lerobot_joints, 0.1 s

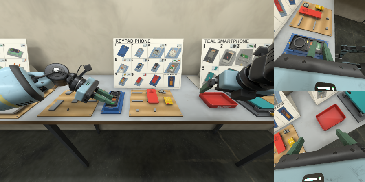R joints 152 63 -91 125 -107 93 79, 541 -317 109, 58 -20 -79, -32 -95 0, 110. L joints 131 50 -89 93 -43 58 -59, 582 126 45, 0 -82 -57, -100 -1 1, 22. Torso joints 210. Base. Head 0 35. Camera 262 0 317, 82 0 -58, 0 -100 0
{"right_j1.pos": 152.0, "right_j2.pos": 63.0, "right_j3.pos": -90.7, "right_j4.pos": 125.3, "right_j5.pos": -107.2, "right_j6.pos": 93.5, "right_j7.pos": 78.5, "right_grip.pos": 100, "left_j1.pos": 130.9, "left_j2.pos": 49.6, "left_j3.pos": -88.9, "left_j4.pos": 92.9, "left_j5.pos": -43.4, "left_j6.pos": 57.6, "left_j7.pos": -58.6, "left_grip.pos": 20, "t1.pos": 209.8, "forward.pos": 0.0, "left.pos": 0.0, "turn_left.pos": 0.0, "pan.pos": 0.0, "tilt.pos": 35.2}

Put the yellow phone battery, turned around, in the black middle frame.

{"right_j1.pos": 152.0, "right_j2.pos": 63.0, "right_j3.pos": -90.7, "right_j4.pos": 125.3, "right_j5.pos": -107.2, "right_j6.pos": 93.5, "right_j7.pos": 78.5, "right_grip.pos": 100, "left_j1.pos": 131.5, "left_j2.pos": 49.5, "left_j3.pos": -88.6, "left_j4.pos": 92.8, "left_j5.pos": -43.3, "left_j6.pos": 58.1, "left_j7.pos": -58.0, "left_grip.pos": 20, "t1.pos": 209.8, "forward.pos": 0.0, "left.pos": 0.1, "turn_left.pos": 0.0, "pan.pos": -0.1, "tilt.pos": 35.3}
